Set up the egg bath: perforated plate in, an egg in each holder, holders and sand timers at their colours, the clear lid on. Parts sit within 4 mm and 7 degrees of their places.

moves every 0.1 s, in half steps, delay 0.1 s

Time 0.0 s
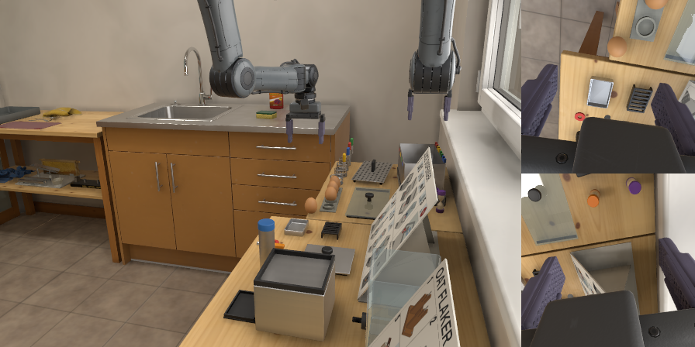C519 R627579594500600500595500469094e596532509 L533597609500600500595500469094e480534536

hold
B501500502
B502501509
B505503518
B507505526
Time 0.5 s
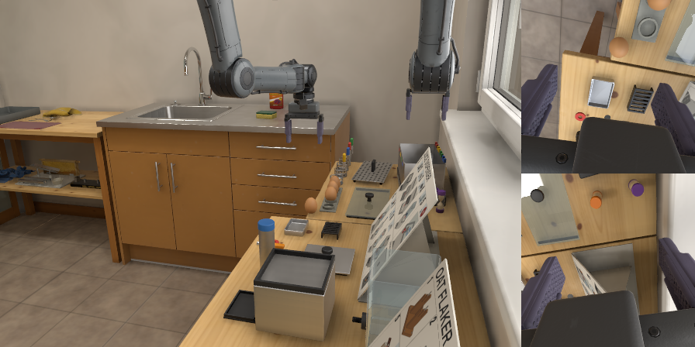C519 R624579598500600500596500472094e595532512 L530597610500600500596500472094e479534536

B509506534
B511507542
B514509549
B515510556
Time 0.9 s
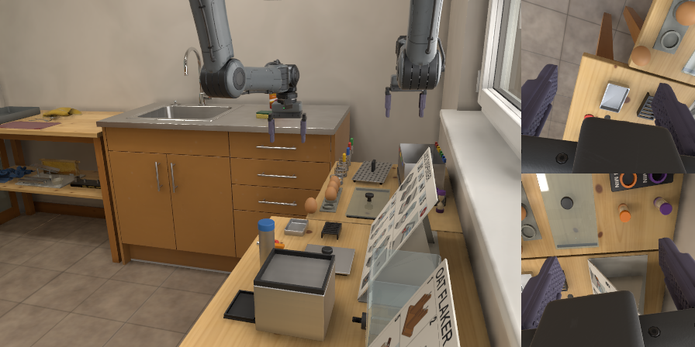C519 R609579615500600500599500484094e591532527 L513597616500600500599500484094e472534535

B516511562
B518512567
B519513571
B520514574
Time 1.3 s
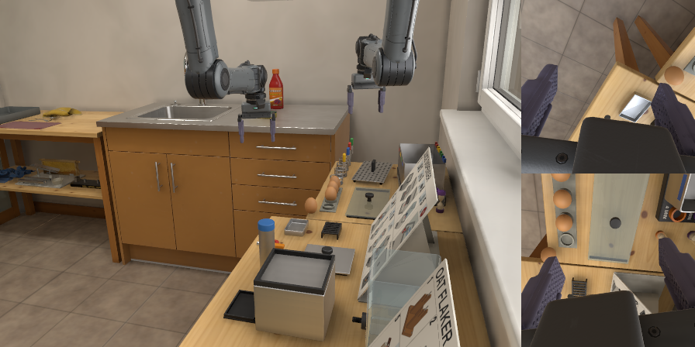C519 R579579639500600500600500505094e579532548 L485597620500600500600500505094e462534532

B520514577
B520514579
B521515580
B521515579
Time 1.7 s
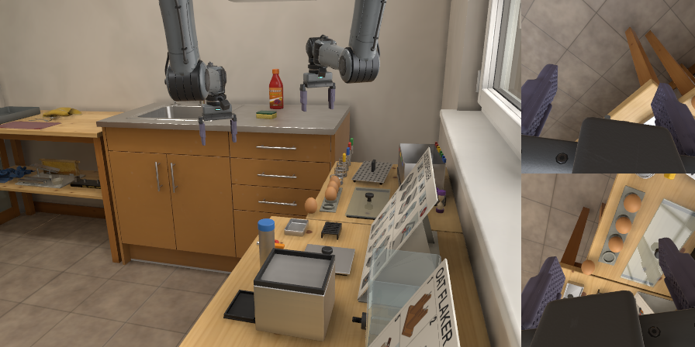C519 R538579658500600500596500529094e561532571 L452597617500600500596500529094e450534526

B520514577
B519514575
B519513572
B518512569
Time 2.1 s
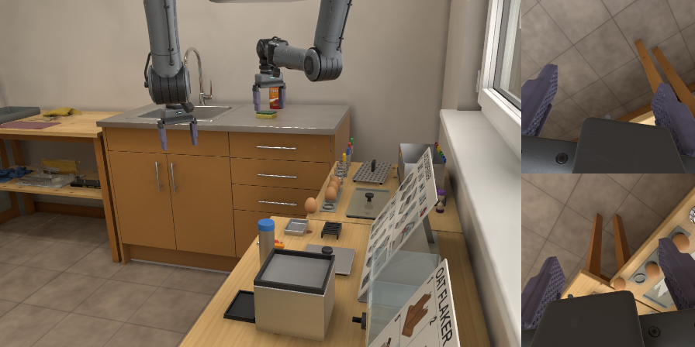C519 R495579666500600500586500551094e538532587 L421597606500600500586500551094e441534518

B517512564
B516511558
B514509551
B512507545
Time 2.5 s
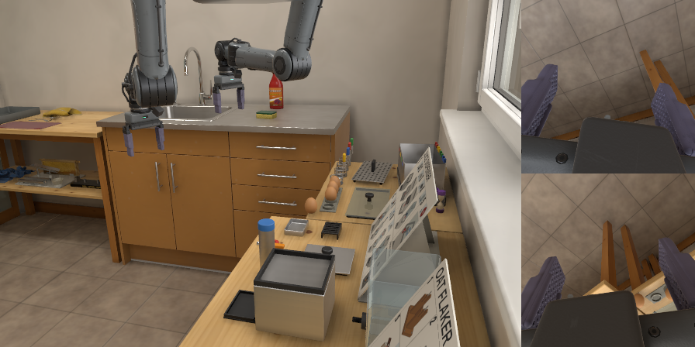C519 R461579666500600500575500566094e518532596 L399597593500600500575500566094e435534510

B510506538
B508505529
B506504521
B503502513
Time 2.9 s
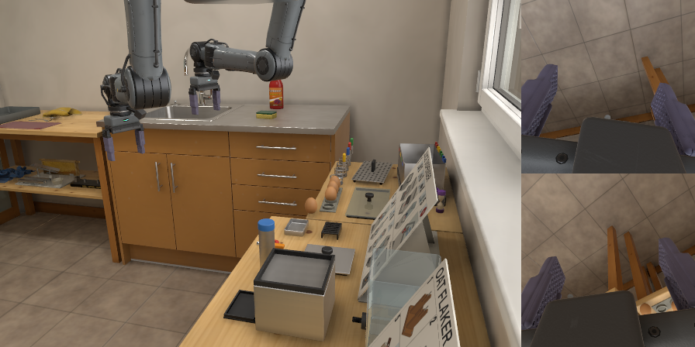C519 R443579663500600500569500573094e507532599 L389597585500600500569500573094e433534506

hold
hold
hold
hold
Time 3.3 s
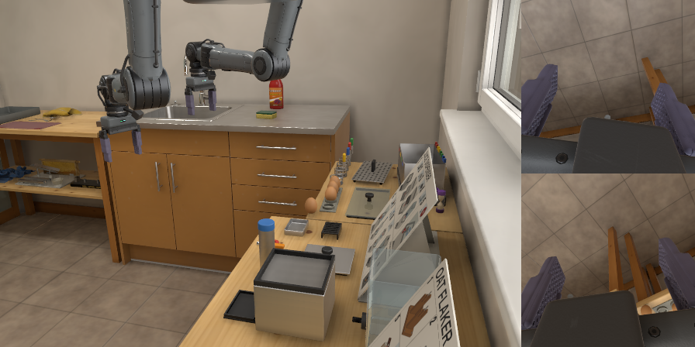C519 R442579663500600500568500573094e506532599 L389597584500600500568500573094e433534505

hold
hold
R500504500 L500504500
R500512500e500512500 L500512500e500512500
R500522500e500524500 L500522500e500524500
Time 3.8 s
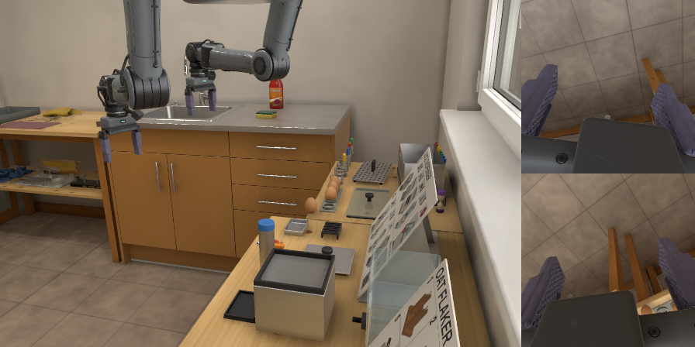C519 R442580663500600500568500573094e506533599 L389599584500600500568500573094e433535505

R500530500e500534500 L501532498e500534500
R500540500e500538500 L500540500e500538500
R500550500e500540500 L500548500e499540502
R500548500e500540500 L500548500e499540502
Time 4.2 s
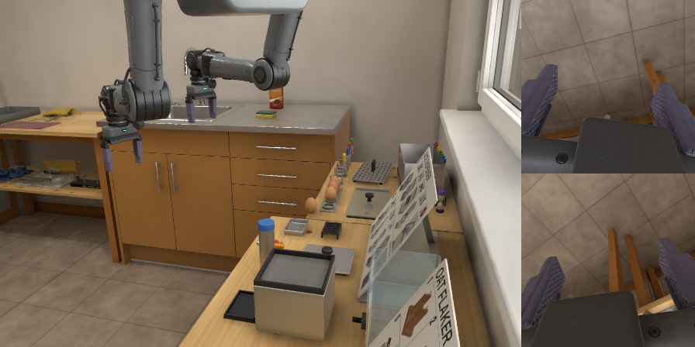C519 R442589663500600500568500573094e506541599 L389608584500600500568500573094e432543505

R500540500e500540500 L500542500e500540500
R500538500e500540500 L500538500e500540500
R500540500e500540500 L500538500e500540500
R500542500e500540500 L500540500e500540500
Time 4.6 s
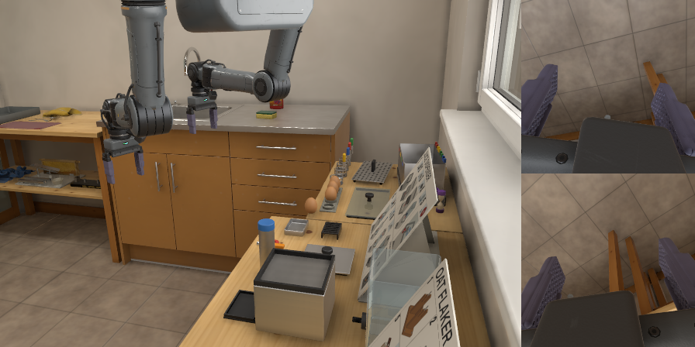C519 R442598663500600500568500573094e506550599 L389617584500600500568500573094e433552505

R500542500e500540500 L500542500e500540500
R500538500e500540500 L500538500e500540500
R500538500e500540500 L500538500e500540500
R500540500e500540500 L500540500e500540500
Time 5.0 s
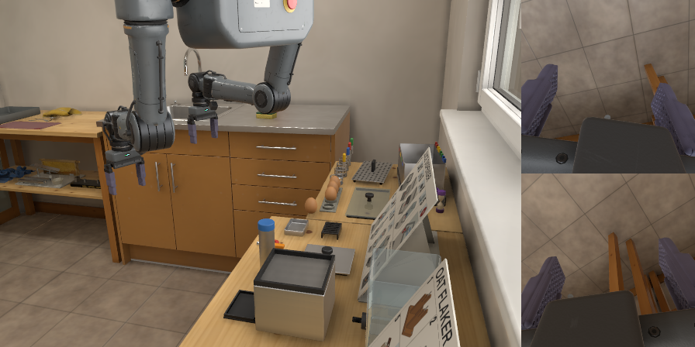C519 R442607663500600500568500573094e506559599 L389626584500600500568500573094e433561505

R500540500e500540500 L500542500e500540500
R500538500e500540500 L500540500e500540500
R500538500e500540500 L500536500e500540500
R500538500e500540500 L500536500e500540500
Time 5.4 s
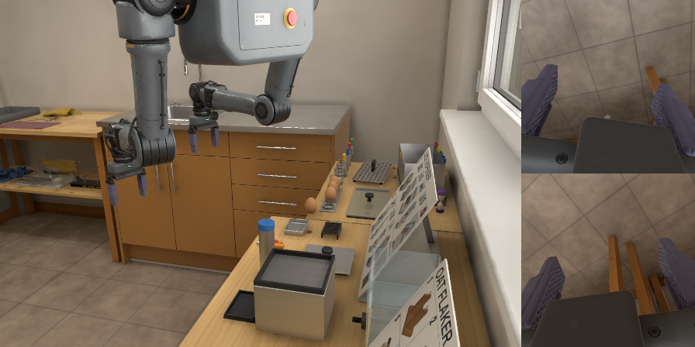C519 R442616663500600500568500573094e506568599 L389635584500600500568500573094e433570505

R500540500e500540500 L500540500e500540500
R500540500e500540500 L500542500e500540500
R500538500e500540500 L500538500e500540500
R500530500e500540500 L500530500e500540500
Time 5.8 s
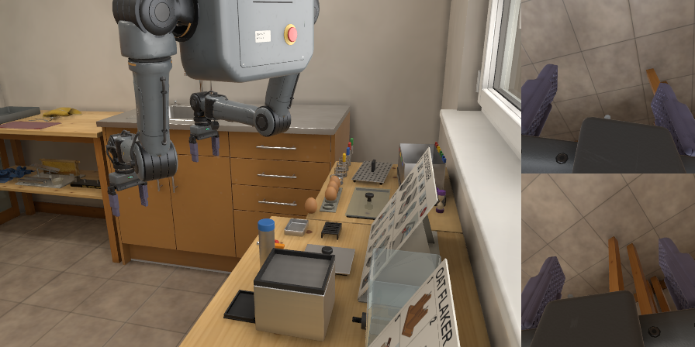C519 R442625663500600500568500573094e506577599 L389644584500600500568500573094e433579506

R500520500e500534500 L500522500e499534497
R500510500
hold
hold
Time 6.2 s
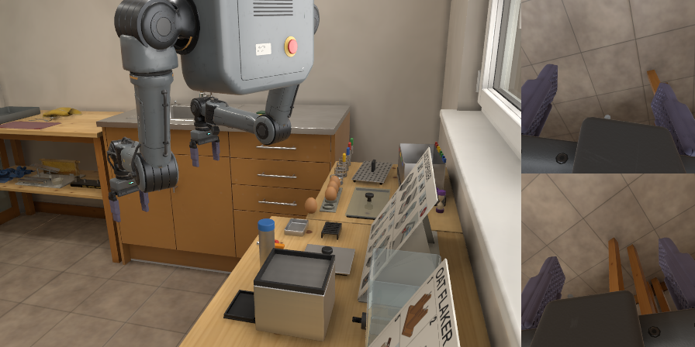C519 R442628663500600500568500573094e506581599 L389647584500600500568500573094e432584505

hold
hold
E497500
E480500
E452501
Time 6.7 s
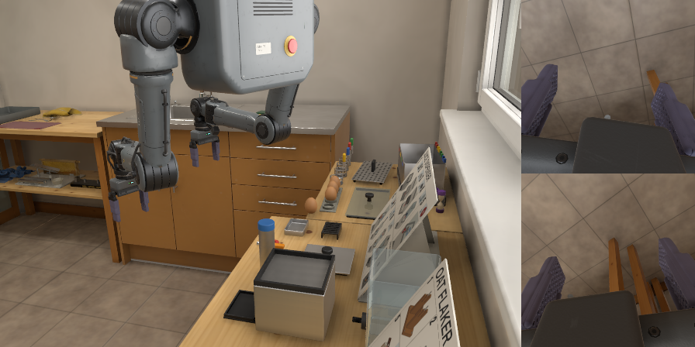C519 R442628663500600500568500573094e506581599 L389647584500600500568500573094e432584505

E419501
E389502
E368502
E357502
